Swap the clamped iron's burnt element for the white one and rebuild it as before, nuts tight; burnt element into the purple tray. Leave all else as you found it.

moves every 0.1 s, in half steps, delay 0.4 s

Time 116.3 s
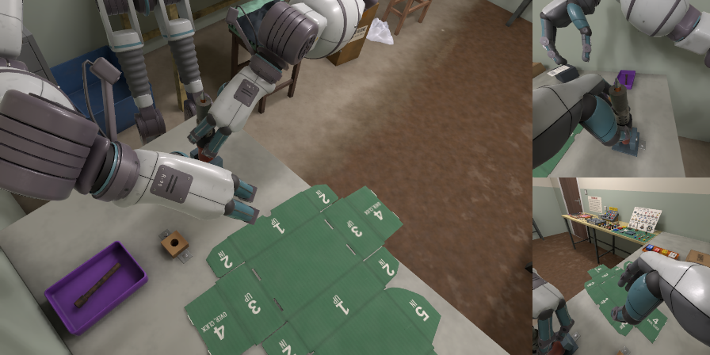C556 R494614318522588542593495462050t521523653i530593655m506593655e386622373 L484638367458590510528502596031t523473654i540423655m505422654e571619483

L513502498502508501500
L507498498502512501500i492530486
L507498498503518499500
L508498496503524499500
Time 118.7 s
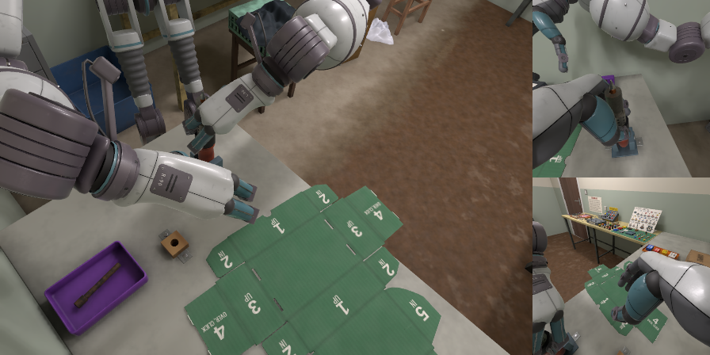C556 R494613319522588542593495462050t521523653i530593655m506593655e386622373 L482637368462590520556505583027t521473653i538431653m507419655e571616475

L508504494t505472493i495514494m501511496
L511504491503498499500t500497500i498501500m500501500
L511506491503496499500t499501500i499499500m500499500
L511506491503494499500
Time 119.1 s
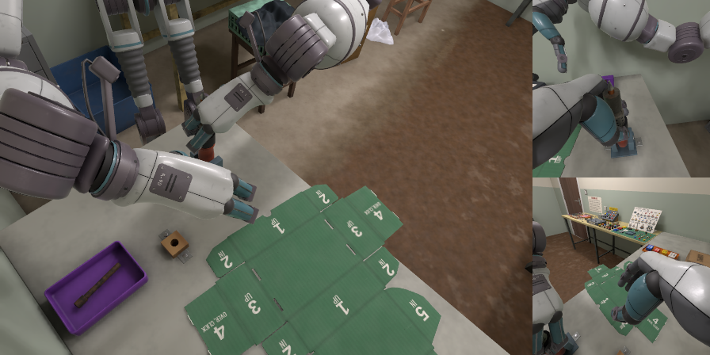C556 R494613319522588542593495462050t521523653i530593655m506593655e386622373 L481637369462590520556505582028t519472653i536430653m506419655e571616475

L514508496503488499500t499499499i500500499m500499500
L518510497505482497500t499499499m500499500
L516510501505472497500t499502499i500499499m500496500
L512508502503466497500t500503500i499491500m500492500
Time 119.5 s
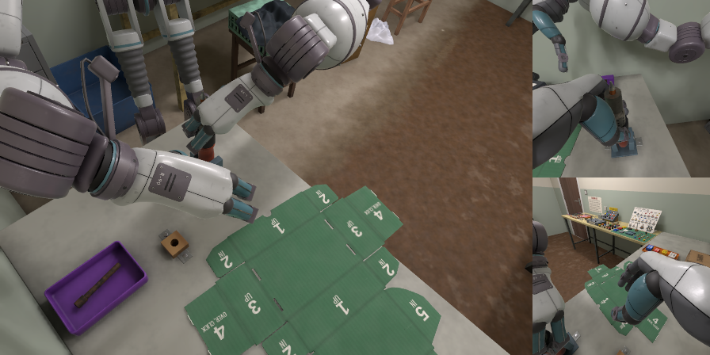C556 R493613319522588542592495462050t521523653i530593655m506593655e386622373 L482637368462590521556504583033t520476654i535427654m506418655e571615475

L510504503501462498500t501504500i496486500m500490500
L508502502501462498500t502503500i493483499m500491499
L505502504501462498500t502500500i495489500m500496499
L501500503499462497500i497497500
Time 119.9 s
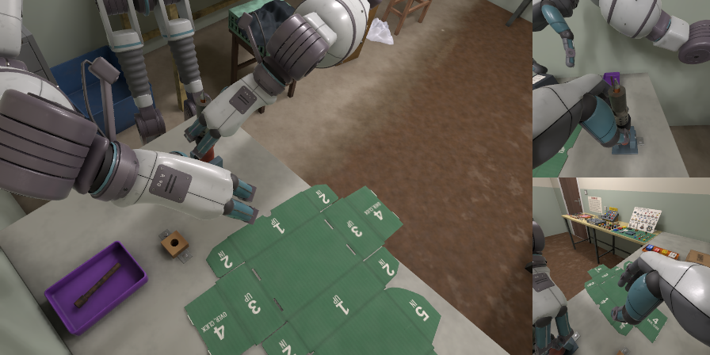C556 R494614318522588542593495462050t521523653i530593655m506593655e386622373 L483638368460590518543501590039t519477653i537420654m506415655e572616479

L499502504498462499500
L497502503498466499500
L499502502500478500500
L500500500
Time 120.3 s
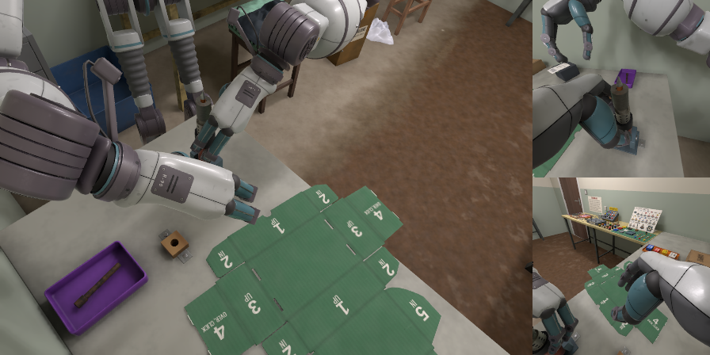C556 R494614319522588542593495462050t521523653i530593655m506593655e386622373 L485638368457590509521501598054t521480653i531404654m506405654e572618484

hold
hold
Lt500496500i500502500m500503500
Lt500495500i500504500m500504500
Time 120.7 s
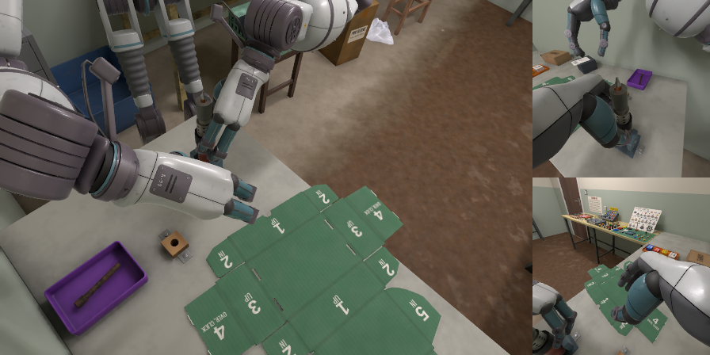C556 R494613319522588542593495462050t521523653i530593655m506593655e386622373 L484638368456590498498501600053t521479653i530405654m506406654e569623488

Lt500495500m500504500
Lt500501500i500504500m500504500
Li500504500m500504500
Lm500504500
Li500503500m500504500
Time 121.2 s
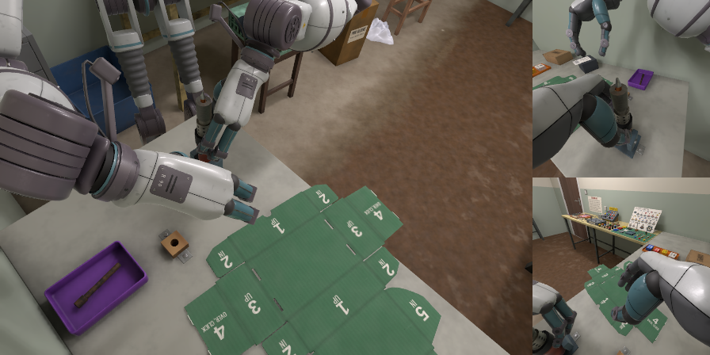C556 R494613319522588542593495462050t521523653i530593655m506593655e386622373 L484638368457590498498501600048t521476653i530407654m506408654e569623488

Li500503500m500504500
Li500503500m500504500
Li500503500m500504500
Li500503500m499504500
Li500503500m499504500
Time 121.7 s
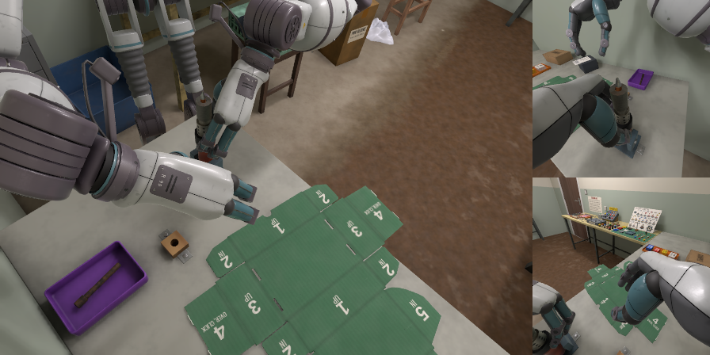C556 R494614318522588542593495462050t521523653i530593655m506593655e386622373 L484638368457590498499501600043t521477653i530413654m506415654e569623488

Li500498500m500504500
Lm500504500
Lt500497500i499500500m501500500
Lt501484498i500509498m500503498
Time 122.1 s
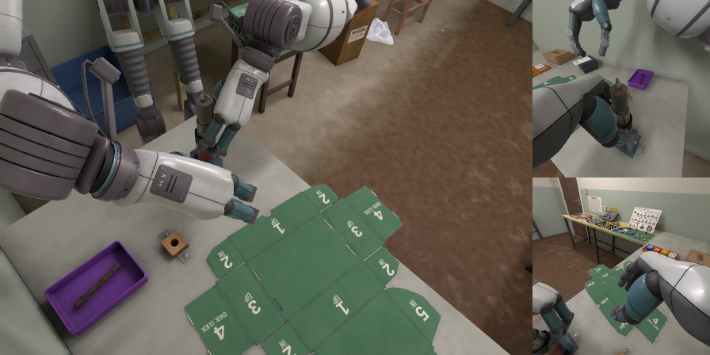C556 R494614319522588542593495462050t521523653i530593655m506593655e386622373 L484638368457590498499501600039t521477653i530416654m506419654e569623488

Lt502476495i500515496m500506497
Li500513497
L500500500500502500500t502475494i500515496m501508497
L501498498500508500500t502471493i499518495m501510497
L499498497500514500500t502469492i499520494m501511496
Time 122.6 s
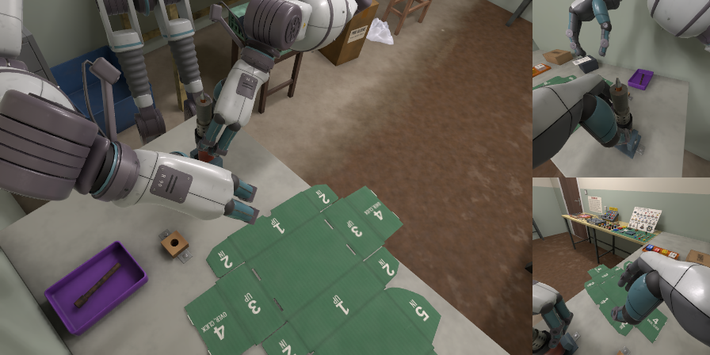C556 R494614319522588542593495462050t521523653i530593655m506593655e386622373 L484638368457590498499501600036t521475653i529416654m506421654e569623488

L499498497500518500500t502465489i499523493m501512495
L498498499500520500500t502460486i500525491m501513494
L498498499502522501500t502456484i500528490m501514494
L498498499501520503500
